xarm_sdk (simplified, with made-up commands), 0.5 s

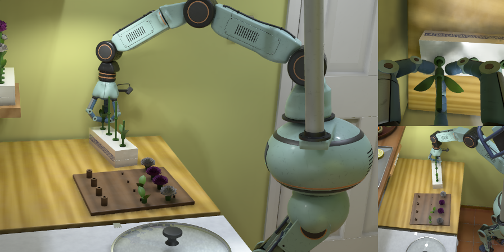R 644 86 83, 4 7 -100, -36 93 5, 17, tips 0 -20 131, 13 8 131, -12 7 129. Base. Camera -255 1771 661, 31 -90 -29, -94 -34 6
arm.set_servo_cartesian([644.4, 86.1, 83.2, 177.4, 3.7, -159.2])
arm.set_gripper_position(99)
arm.move_thumb(0.0, -19.6, 130.9)
arm.move_index(12.9, 8.2, 130.7)
arm.move_middle(-12.1, 7.1, 128.5)
base.move(0.0, 0.0, 0.0)

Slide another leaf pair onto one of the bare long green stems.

arm.set_servo_cartesian([642.9, 86.9, 85.8, 177.3, 3.8, -161.7])
arm.set_gripper_position(247)
arm.move_thumb(0.0, -28.6, 131.9)
arm.move_index(24.4, 14.1, 132.7)
arm.move_middle(-24.8, 15.0, 132.7)
base.move(-0.1, 0.1, 0.0)
